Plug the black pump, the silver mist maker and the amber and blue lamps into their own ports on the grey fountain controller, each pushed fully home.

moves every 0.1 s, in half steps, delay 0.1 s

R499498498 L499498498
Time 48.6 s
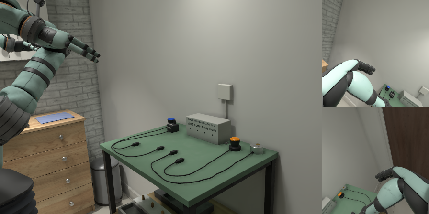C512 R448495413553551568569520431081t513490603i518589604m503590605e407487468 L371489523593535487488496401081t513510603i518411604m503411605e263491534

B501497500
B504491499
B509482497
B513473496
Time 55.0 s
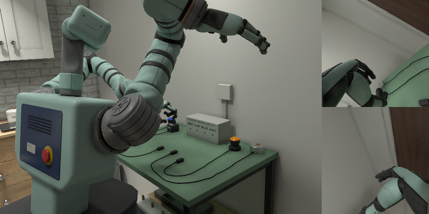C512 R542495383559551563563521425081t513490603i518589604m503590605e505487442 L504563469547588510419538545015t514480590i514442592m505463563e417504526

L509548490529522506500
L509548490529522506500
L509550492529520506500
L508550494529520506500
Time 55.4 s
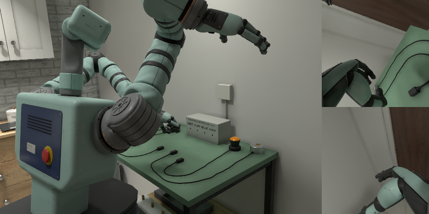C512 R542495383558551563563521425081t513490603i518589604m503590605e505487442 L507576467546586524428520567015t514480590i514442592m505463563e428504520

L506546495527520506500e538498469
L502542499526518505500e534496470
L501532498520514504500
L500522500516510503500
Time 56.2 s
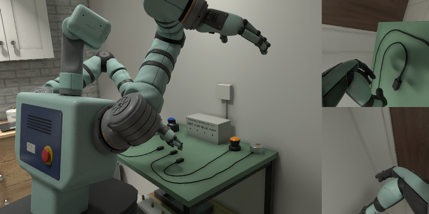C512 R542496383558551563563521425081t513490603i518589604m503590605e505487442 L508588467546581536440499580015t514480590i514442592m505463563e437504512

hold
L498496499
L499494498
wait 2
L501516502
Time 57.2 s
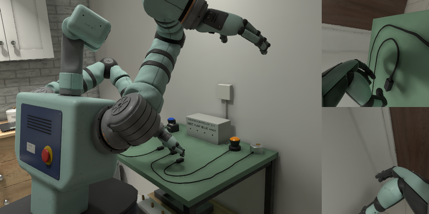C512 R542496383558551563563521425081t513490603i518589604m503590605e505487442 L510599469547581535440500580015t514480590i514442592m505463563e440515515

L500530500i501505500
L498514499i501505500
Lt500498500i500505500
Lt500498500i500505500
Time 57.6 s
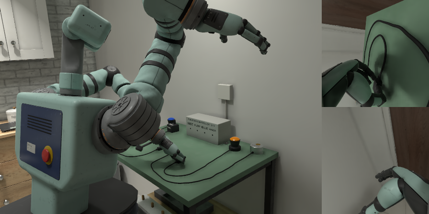C512 R542495383558551563563521425081t513490603i518589604m503590605e505487442 L511603469547581535440501580007t515475590i515448592m505463563e441520517

Lt500498500i500505500
Lt500501500i500501500
Lt501493496i502508495m500500498
Lt502485492i504515490m500500497
Lt503479487i505519485
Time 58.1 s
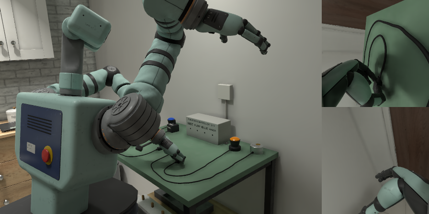C512 R542496383558551563563521425081t513490603i518589604m503590605e505487442 L511603469547581535440501580005t515475590i515451592m505463562e441520517

L498494499t502480488m500500497
L499482502t503478487i505520485m500500497
L504468507t502478487e497464489
L515456521m500500497e491452489
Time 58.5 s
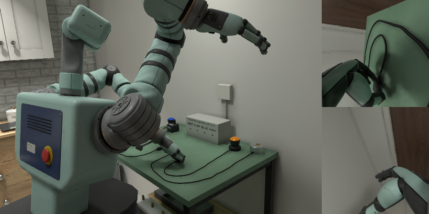C512 R542496383558551563563521425081t513490603i518589604m503590605e505487442 L511601470547581534440501580004t515473591i515451592m506463558e440516516

L526450539e485456496
L539452557502502501500e485460494
L550462571m500500498e494476492
L561474578501502498500e505492491
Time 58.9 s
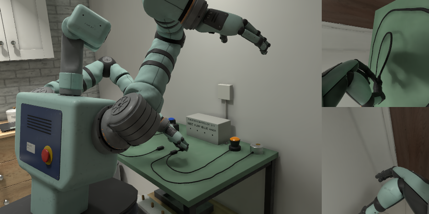C512 R542495383558551563563521425081t513490603i518589604m503590605e505487442 L517592478547581535441500581003t515473591i515451592m506463556e438508514

L564486581501502498500
L565496577502502499500m500499498
L563512569501502498500
L558516557501502498500
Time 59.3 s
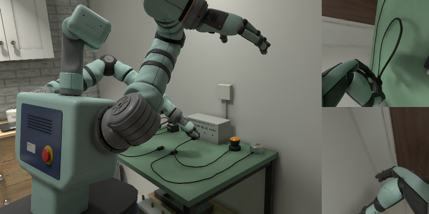C512 R542496383558551563563521425081t513490603i518589604m503590605e505487442 L531590495548581534442500582004t515473591i515452592m506463554e441509511

L549518546
L537514532
L525506520
L512502510
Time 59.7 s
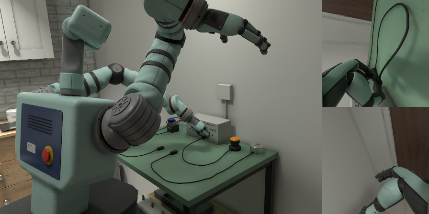C512 R542496383558551563563521425081t513490603i518589604m503590605e505487442 L543593505549581533443500582004t515473591i515451592m506462553e448518508

hold
L496498499501500498500
hold
hold
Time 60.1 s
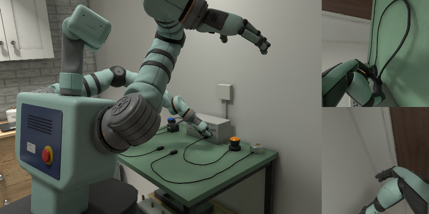C512 R542496383558551563563521425081t513490603i518589604m503590605e505487442 L545594507549580534443500582004t515473591i515451592m506462553e449520507

hold
hold
L503498503499498502500
L508498507496498505500
L509498505
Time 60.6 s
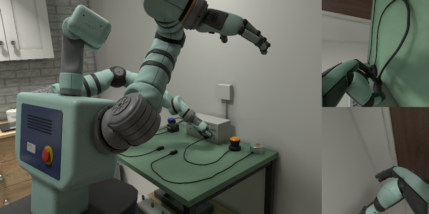C512 R542495383558551563563521425081t513490603i518589604m503590605e505487442 L546594507548581534443500582004t515473591i515451592m506462553e451521505

L507496506
L502498507e503518503
L504498507e501520504
L505498510
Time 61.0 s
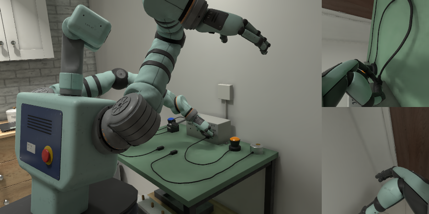C512 R542495383558551563563521425081t513490603i518589604m503590605e505487442 L547594508547582533443500582004t516473591i515452592m506462553e451523505

L507498512
L508498515
L510498515
L512498516e504526499
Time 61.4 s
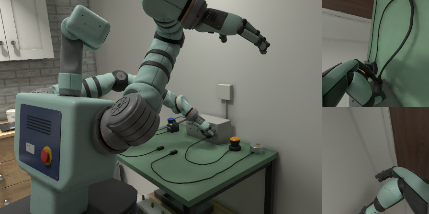C512 R541495383559551563563521425081t513490603i518589604m503590605e505487442 L548594509547582533443500582004t517473591i515451592m506462553e452525505

L510500515e503526503
L508500515
L510500515
hold
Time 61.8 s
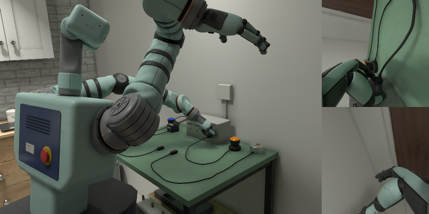C512 R541495383559551563563521425081t513490603i518589604m503590605e505488442 L550594510547582532443500582004t518473590i515452591m506462553e453528505

hold
hold
hold
L504500509
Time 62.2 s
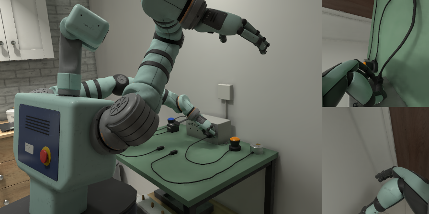C512 R541495383559551563563521425081t513490603i518589604m503590605e505488442 L550594511547582532443500582004t519474590i516452591m506462553e453529504

L501500504
L498498499
L495498496
L495498496
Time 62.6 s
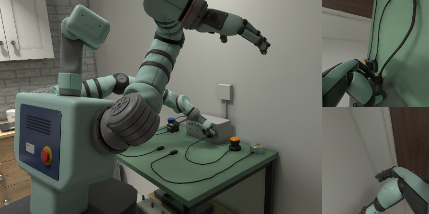C512 R542496383558551563563521425081t513490603i518589604m503590605e505488442 L550594511547582533443500582004t518474591i515452591m506462553e453527505

hold
hold
hold
L500498500t500483490i504516489
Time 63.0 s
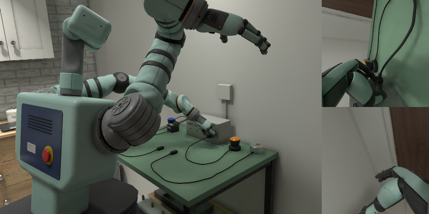C512 R542496383558551563563521425081t513490603i518589604m503590605e505487442 L550594510547582533443500582004t518473591i515452592m506462553e452526505

L502498501t500494497i501506497
L504498501t500501500i500499500
hold
Lt500502500i500497500
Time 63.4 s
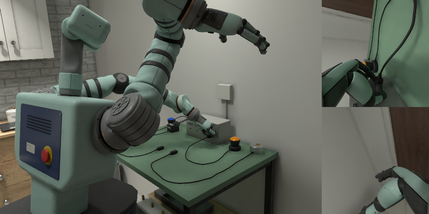C512 R541495383559551563563521425081t513490603i518589604m503590605e505487442 L550594510547582533443500582005t518474591i515452591m506462553e453527505

Lt500502500i500497500
Lt499505500i499494500m500500501
Lt497504500m500501505
Lt496502500m500502506
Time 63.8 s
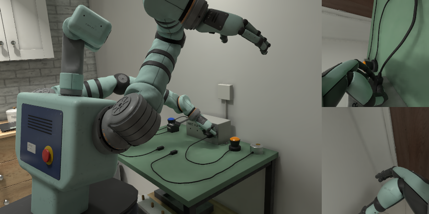C512 R542496383558551563563521425081t513490603i518589604m503590605e505487442 L551594511547582533443500582010t518477591i515448592m506462553e453527504

L494494498t497501500i500496500m500501506
L489484495m500500505
L481470488i500497500
L464460479
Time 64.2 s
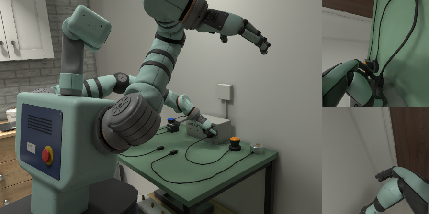C512 R542496383558551563563521425081t513490603i518589604m503590605e505487442 L550593510547582533443500582014t515480591i515443592m506464560e452526505

L448458470m500500501
L431464459500500500500
L418472453500498500500
L410482453
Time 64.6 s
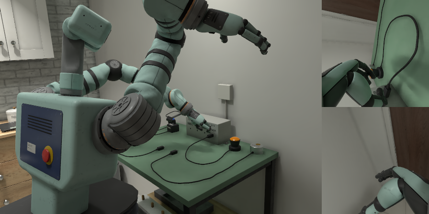C512 R542496383558551563563521425081t513490603i518589604m503590605e505487442 L540585504548581534442500582015t515480591i514441592m506464562e444511509

L407492454499498502500
L408500459499498502500
L408504459499498502500
L417510463
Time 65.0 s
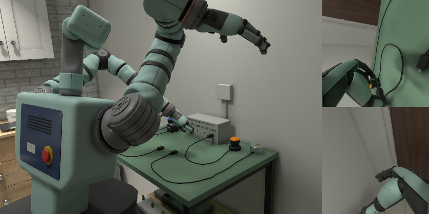C512 R542496383558551563563521425081t513490603i518589604m503590605e505487442 L518584493547581535440500580015t515480591i514441592m506464562e430500516

L427514470499498502500
L448518479
L467518486e495512511
L481512492e498506506
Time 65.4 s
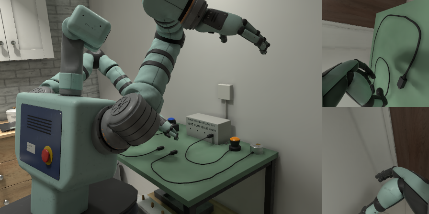C512 R542495383558551563563521425081t513490603i518589604m503590605e505487442 L504587488546581535440500580015t515480591i514441592m506464562e426500519

Le502502501
hold
hold
L503516503
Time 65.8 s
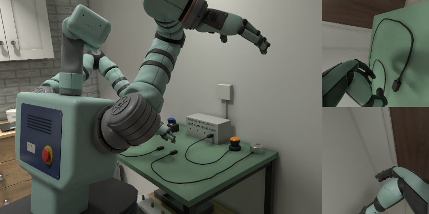C512 R542495383558551563563521425081t513490603i518589604m503590605e505487442 L503589487546581535440500580015t515480591i514441592m506464562e426500519

L510536509
L512548510
L510550509t500497500i500503500
L505540506501500498500t500495500i500505500
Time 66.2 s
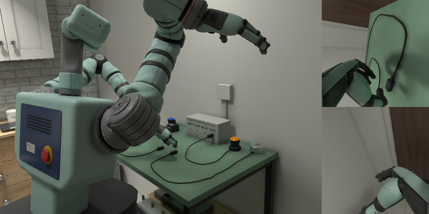C512 R542495383558551563563521425081t513490603i518589604m503590605e505487442 L505596489546582535440500580015t514480591i514441592m506464562e428507522

L500528500i500505500
L499512498t500497500i500505500
L499502498t500498500i501505500
Li501505500
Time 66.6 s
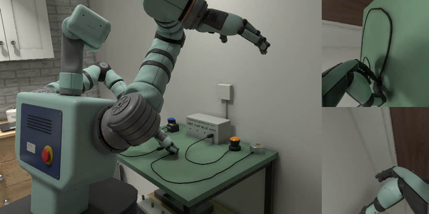C512 R542495383558551563563521425081t513490603i518589604m503590605e505487442 L506603490546581535440500580008t515476591i515446592m506464562e430515524

Lt500498500i501505500
Li500501500
Lt501493496i501507496m500500499
Lt502485491i503514490m500500498
